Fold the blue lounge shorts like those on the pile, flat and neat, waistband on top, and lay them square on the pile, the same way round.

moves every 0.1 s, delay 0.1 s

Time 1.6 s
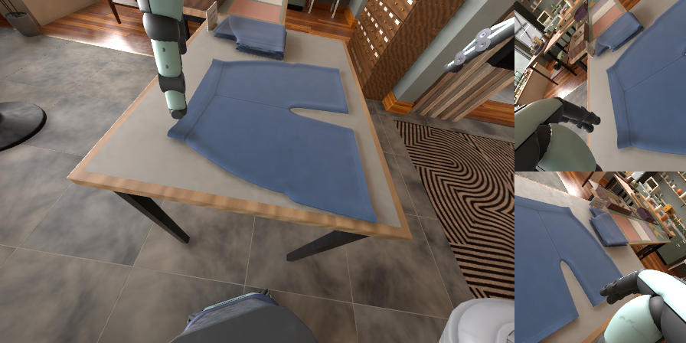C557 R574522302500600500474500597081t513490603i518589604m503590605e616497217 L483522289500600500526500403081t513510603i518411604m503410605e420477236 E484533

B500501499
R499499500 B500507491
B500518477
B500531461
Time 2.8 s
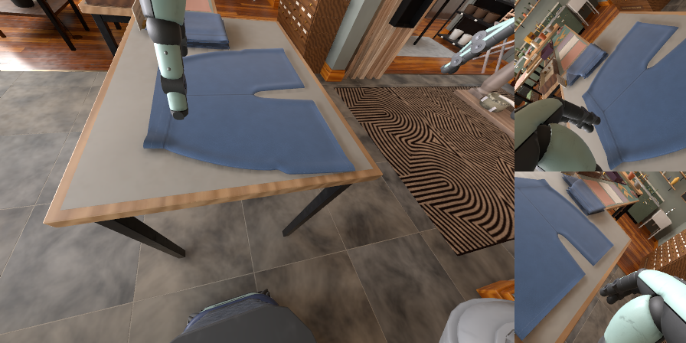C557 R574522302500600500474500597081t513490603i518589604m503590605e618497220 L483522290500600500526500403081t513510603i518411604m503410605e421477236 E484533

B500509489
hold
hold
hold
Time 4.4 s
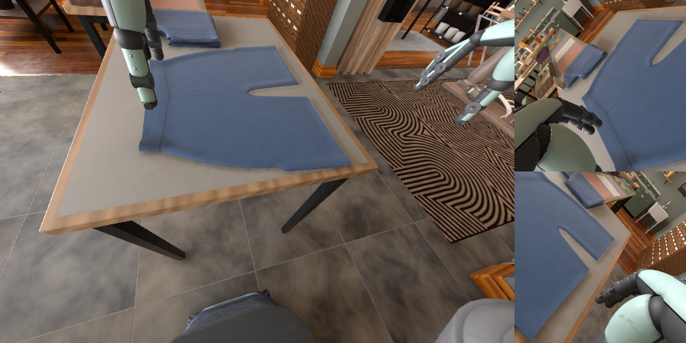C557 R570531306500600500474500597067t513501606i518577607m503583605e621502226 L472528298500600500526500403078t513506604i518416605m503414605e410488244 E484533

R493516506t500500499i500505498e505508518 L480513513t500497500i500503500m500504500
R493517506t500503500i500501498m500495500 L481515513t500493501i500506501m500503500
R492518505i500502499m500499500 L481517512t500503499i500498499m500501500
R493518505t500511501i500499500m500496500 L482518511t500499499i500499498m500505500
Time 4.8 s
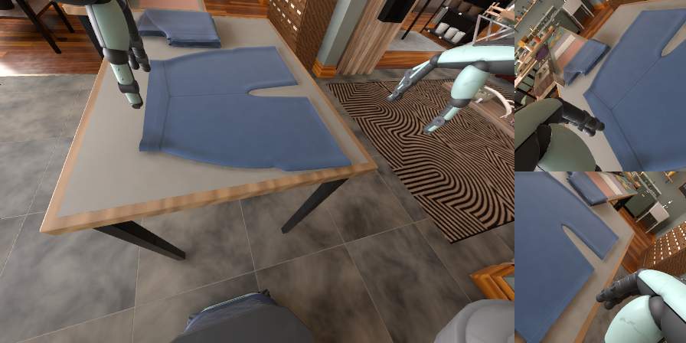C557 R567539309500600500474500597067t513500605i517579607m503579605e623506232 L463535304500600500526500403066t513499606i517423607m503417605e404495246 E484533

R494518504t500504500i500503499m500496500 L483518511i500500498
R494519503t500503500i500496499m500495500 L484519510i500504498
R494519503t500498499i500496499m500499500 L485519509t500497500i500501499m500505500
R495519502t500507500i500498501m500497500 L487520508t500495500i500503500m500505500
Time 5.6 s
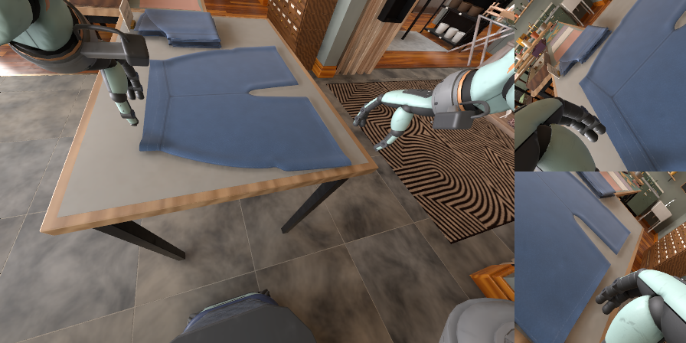C557 R562557313500600500474500597053t513508604i517574606m504571605e624507239 L452553313500600500526500403053t513493605i517428605m504427605e395508248 E484533

R497517501t500508499i500499500 L493521503t500494500i500505500m500503500
R498515500t500501500i500499500m500498500 L494520502t500485498i500510499m500505499
R499514499t500501500i500498500 L495519502t500498500i500503500m500503500
R499512499t500506500i500492500m500497500 L497517501t500496500i500504500m500504500
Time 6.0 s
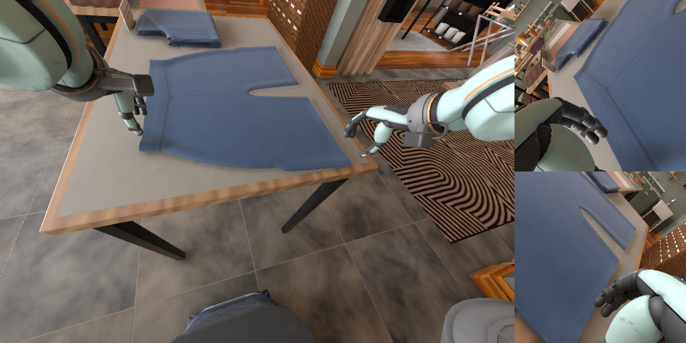C557 R561565314500600500474500597044t513513604i517570605m504568605e624508242 L449563315500600500526500403039t513484604i517435605m504431605e393514248 E484533

R499511499t500501500i500498500m500498500 L497515500t500504500i500499500
R499509499t500503500i500498500 L498513500t500502500
R499504499t500497500 L499507500
Rt500498500
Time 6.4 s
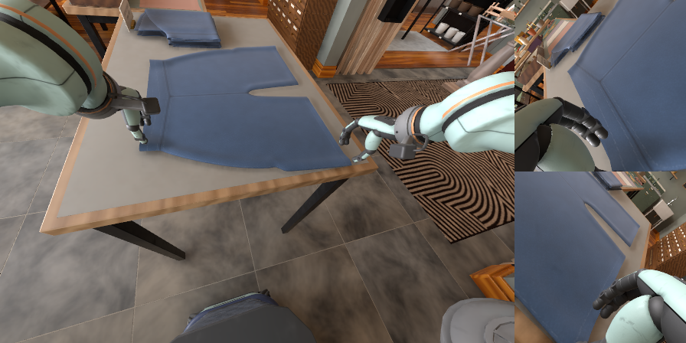C557 R561570314500600500474500597038t513515604i517566605m504566605e624509244 L448570315500600500526500403039t513486604i517435605m504434605e392518249 E484533

hold
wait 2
L499498499
R500497498 L499497498
R500496498
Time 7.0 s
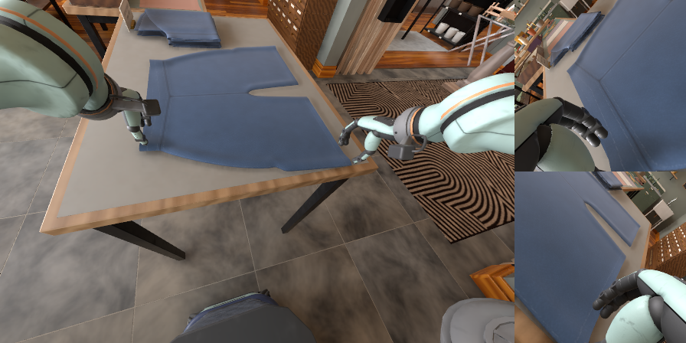C557 R561570314500600500474500597040t513513604i517566605m504566605e624509245 L448570315500600500526500403040t513487604i517434605m504434605e392518250 E484533

hold
hold
hold
R500502499 L500501499
R499505499 L500505498
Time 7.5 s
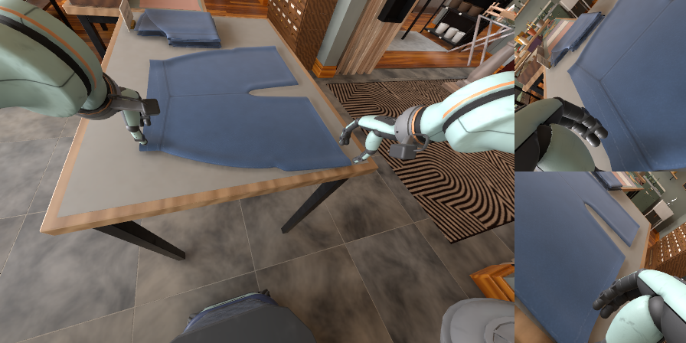C557 R561570313500600500474500597040t513513604i517566605m504566605e624509244 L448570315500600500526500403040t513487604i517434605m504434605e392518249 E484533

R499507499 L499508498
R500509499 L499509499501501500500
R500510499 L500509499
R499509499 L500509498
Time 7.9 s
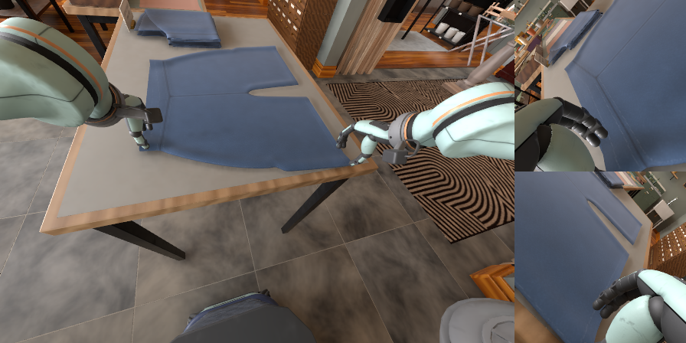C557 R561573314500600500474500597040t513513604i517566605m504566605e624509246 L448573315500600500525500403040t513487604i517434605m504434605e392520250 E484533

R499507498 L500508498
R500506498 L500506499
hold
hold
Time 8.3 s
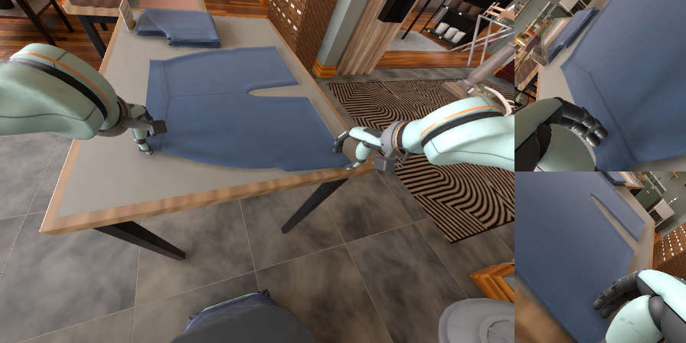C557 R561578313500600500474500597040t513513604i517566605m504566605e624510248 L448578315500600500525500403040t513487604i517434605m504434605e391522250 E484533

R500498499501500499500
hold
hold
L500499499
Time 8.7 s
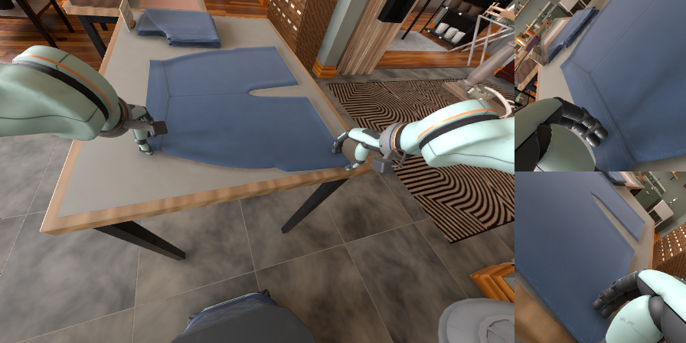C557 R561578314501600500474500597040t513513604i517566605m504566605e624511248 L448578315500600500525501403040t513487604i517434605m504434605e391522250 E484533

R500499499 L500500499
hold
hold
R500499499 L499500498
hold
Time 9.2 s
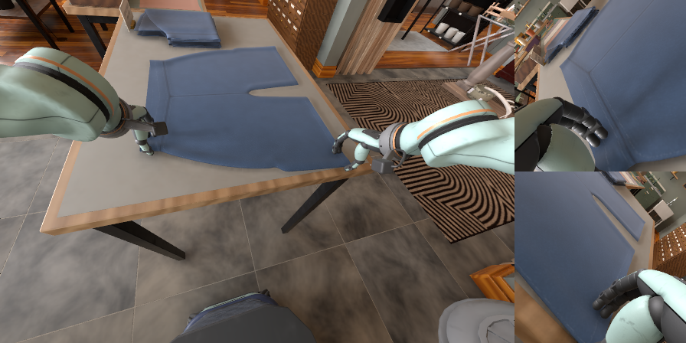C557 R561578314501600500474500597040t513513604i517566605m504566605e624511248 L448578315500600501525501403040t513487604i517434605m504435605e392523251 E484533

R499499499 L500500499
hold
R500500499 L500501499
hold
R500499499 Li501500501
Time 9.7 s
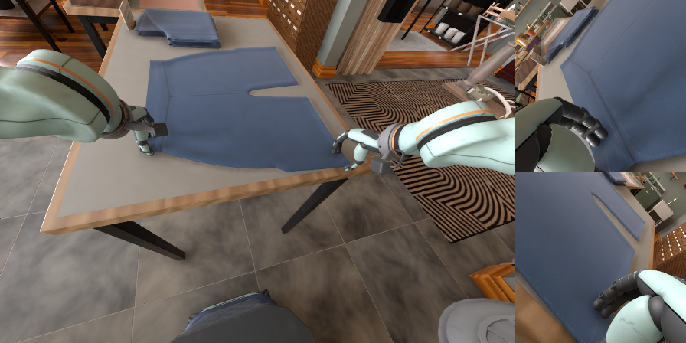C557 R561579314500600500474500597040t513513604i517565605m504565605e624511248 L448578315500600501525501403040t513487604i517435605m504435605e391523251 E484533

hold
Ri501500500
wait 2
R500500499
R500500499502500501500 L500501499501500500500m499499501
R500500499503500501500m499501500 L500501498503500500500
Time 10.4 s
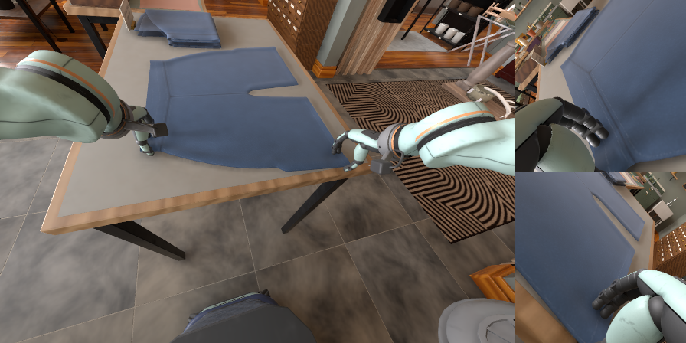C557 R561579314500600501474499597040t513513604i518565605m504565605e624511249 L448578315500600502525502403040t513487604i518435606m504435605e391523251 E484533

R500500499503500501500 L500501498503500501500i500499500
R500499499502500501500i500501500 L500501499502500501500
R500500499501500500500
Rt500502500i500499500m501500500 Lt500497500i500503500m500501500
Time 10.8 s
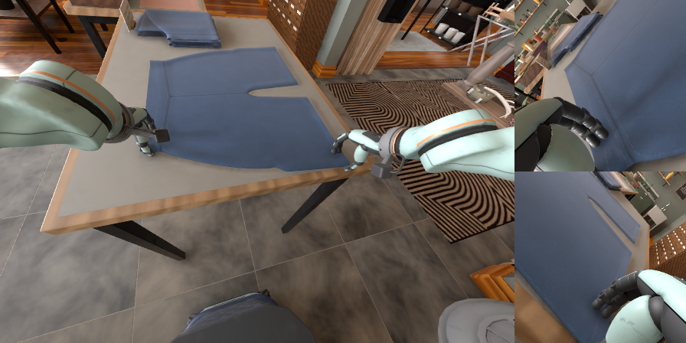C557 R561579314499600505474495597040t513513604i518566605m503566605e624510247 L448579315498600506525506403040t513487604i518435606m503434606e391523251 E484533

R499500500t500510499i499493499m501497500 L499501500t501489499i500508499m501504499
R499500501t501518497i499488498m501494499 L499501501t501480496i500514497m501507498
R499500502t502527493i499483496m500491498 L499501501t502470491i499520494m500511497
Rt502525492i500484496m500490498 L499500501t502474490i499519494m500512497
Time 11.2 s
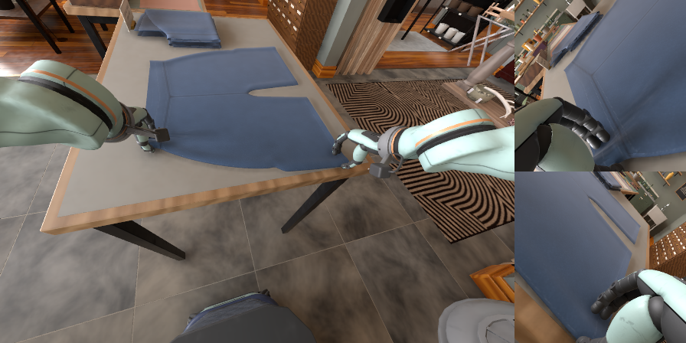C557 R560579314499600505474495597024t513524603i517557604m504562604e624510248 L448579316498600506525506403022t514475603i518443604m504439604e391524251 E484533

R500499500t502519493i500486496m500490498 L499500500t501484494i500512496
R500499500i500490497m500491498 L499500500t501491497i500510497m500507499
R500499501t501508497i500491498m500494499 L499500500t500493498i500509498m500505500
R499500501m500496500 L499501501t500491497i500511497m500506499
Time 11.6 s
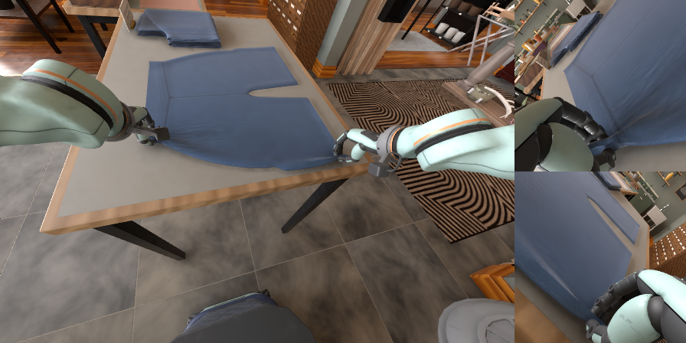C557 R560579315499600505474495597002t514537600i518550603m504552603e624511248 L447579316498600506525506403003t515464600i517449603m503447603e391524251 E484533

R499500501t500506498i499492498 L499501501t500492497i500510497
R499500501t500509497i499491497m500496499 L499502501t500488496i499512496m500506499
R499500502t500508498i499492498m500496500 L499502502t500489496
R499501502t502516493i499486495m500493498 Lt501484493i499515494m500507498
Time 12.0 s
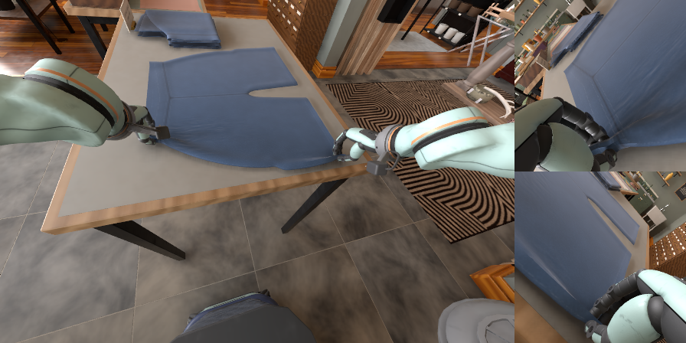C557 R560579316499600505474495597001t514536601i517549604m504551603e624512250 L447579317498600506525506403002t515464601i517450604m503449604e391524251 E484533

R499501502t502517492i499485494 L498502502t501482491i500517493m500508497
R499501502t502519490i500484493m500492497 L498502502
Ri500483493 Lt502481491i499517493m501508497
R500500502t502520490 L499501502i498517492
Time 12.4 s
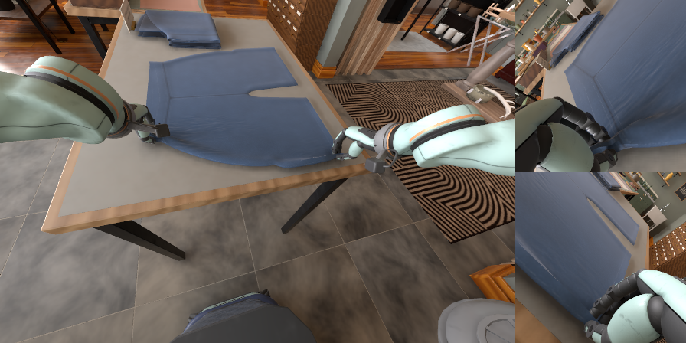C557 R560579317499600505474495597000t515536601i520548604m503549604e624513251 L447579318499600506525506403001t516465601i519451604m503451604e391525252 E484533

R499500502m501492497 Li499518492
Rt501521489 L499501501t502480490m500507497
Rt501522489
Rm500492497 Li501519492
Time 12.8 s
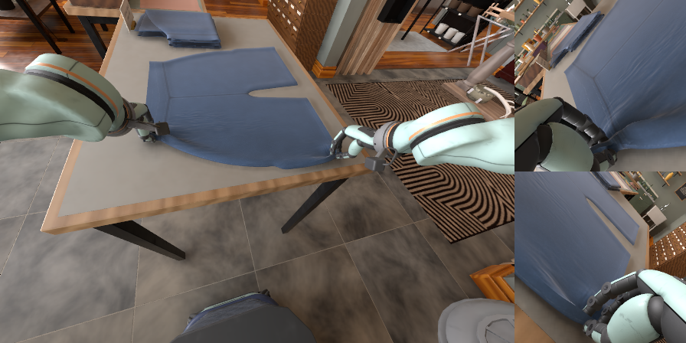C557 R560579318499600505474495597000t515536602i524545604m504548604e624513251 L447579319499600506525506403001t515464601i516450605m503452604e392524252 E484533

hold
L499501500m501508497
Rt501522488i492485493
Rm500491496 Lt503479490i503519492
hold
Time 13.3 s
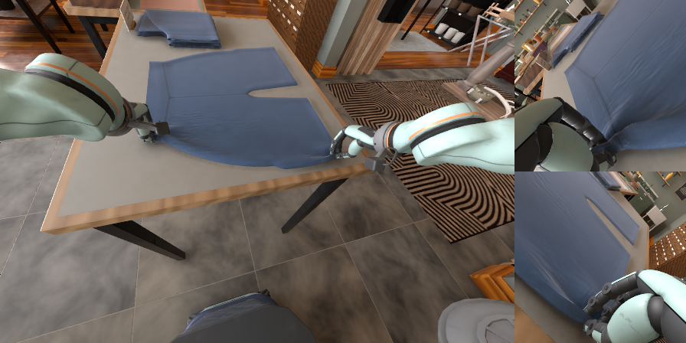C557 R559579317499600505474495597000t514537602i522546605m503548604e624513251 L447579319499600506525506403000t514464601i514451605m504452604e392524252 E484533

Ri495483492 Li502520491
Rt503522488 Lm500508496
Lt501478489
Ri496482491
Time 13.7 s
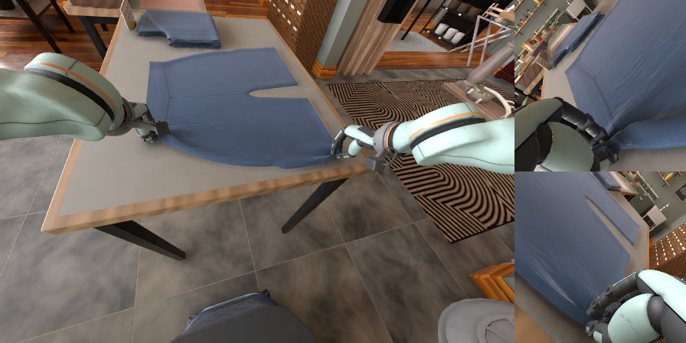C557 R559579317499600505474495597000t513537602i520546605m502547604e624513251 L447579319499600506525506403000t516464602i518450605m504452604e392524252 E484533

Rt504523488
R501498500 L500500500m500509496
R500493500 L500498500
R500488501m502491496 L500495500
R500485501 L499492500
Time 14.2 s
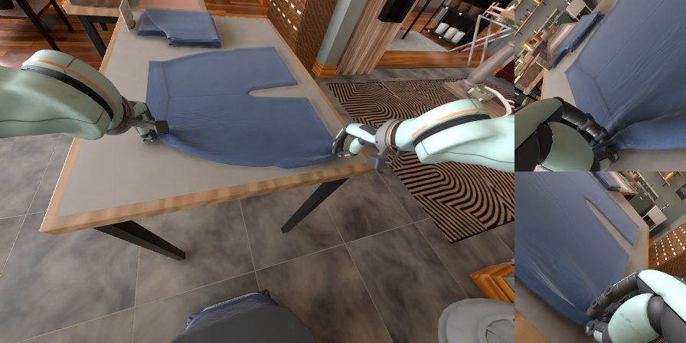C557 R559577317499600505474495597000t513537602i520547605m502548605e624512250 L447578319498600505525506403000t516464602i519450605m504452604e392524251 E484533

R499482501 L499490500499500499500t500478488i498521490
R499481502m501490495 L499489501
R499480504499500500500 L499489502
R498479505 L499489503
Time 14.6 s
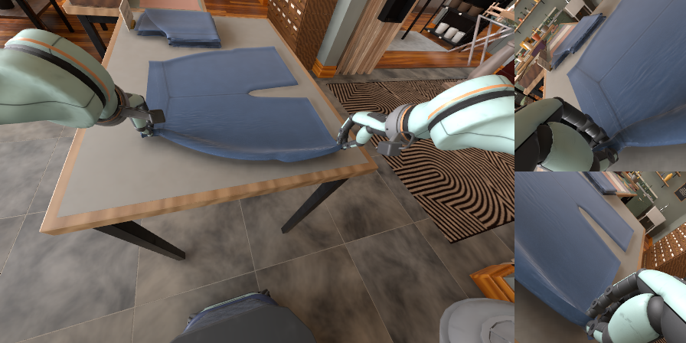C557 R559570319499600505474495597000t513537602i520547605m503548605e624511249 L447574319499600504525504403000t516464602i517450605m504453604e392522251 E484533

R498479506 L499489504499500500500
R498478507 L498489504
R498478507499500500500 L498488504
R497478507 L498488505
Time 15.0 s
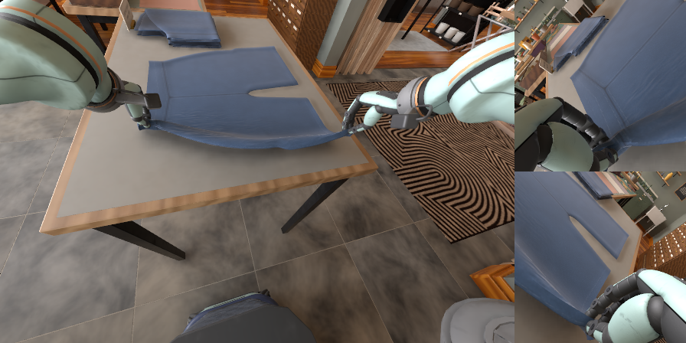C557 R558561322499600504474496597000t513537602i520547605m503548605e624512250 L446570321499600503525503403000t515464602i516450605m504453604e393521251 E484533

R497477509 L498488505499499500500
R497478511 L497488506
R497479512499500499500 L497489507499500500500
R496479514 L497489508
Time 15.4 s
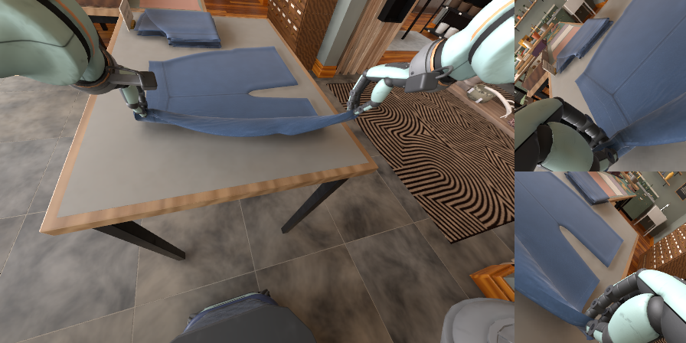C557 R557551327499600503474497597000t513537602i520547605m503548605e623516257 L445565324499600502526502403000t515464602i516450605m504453604e394519252 E484533

R495481515 L497490508499500499500
R495482514500500500500 L497490508
R496483513499501500500 L497491507
R496484513 L497492507500500500500
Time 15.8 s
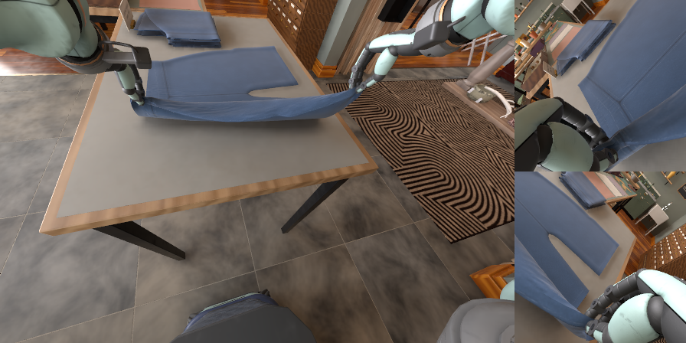C557 R555543333499600501475499597000t513537602i520547605m503548605e620524268 L444561328500600500525500403000t515464602i516450605m504453604e396518253 E484533

R496486512500500499500 L497492506
R497488510 L498493505499500500500
R498492505 L499495503
R499496501
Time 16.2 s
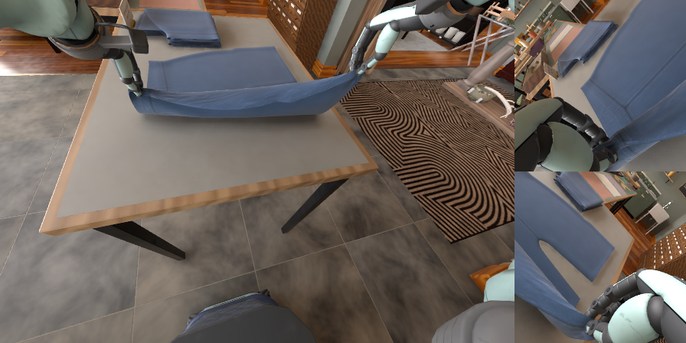C557 R554538339500600500475500597000t513537602i520547605m503548605e615527276 L444558331500600499525499403000t515464602i516450605m504453604e397517254 E484533

hold
hold
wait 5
B501499501
B508495504
